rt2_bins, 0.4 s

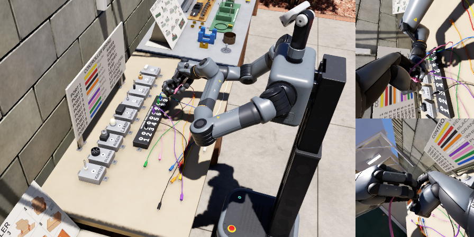R 546 26 223, -60 80 4, 79 57 23, 0, tips 17 34 107, 25 55 109, 6 45 64, -14 42 57. L 539 9 241, 46 38 -80, -61 79 3, 25, tips 17 -26 124, 25 -67 124, 6 -68 124, -13 -40 66. Base. Camera 111 1420 1361, 21 -72 -66, -95 -31 3

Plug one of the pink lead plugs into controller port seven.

0 128 128 128 128 128 128 255 128 128 128 128 128 128 128 128 128 128 128 128 128 128 128 128 128 128 225 128 122 129 128 133 128 128 134 128 128 128 128 128 128 128
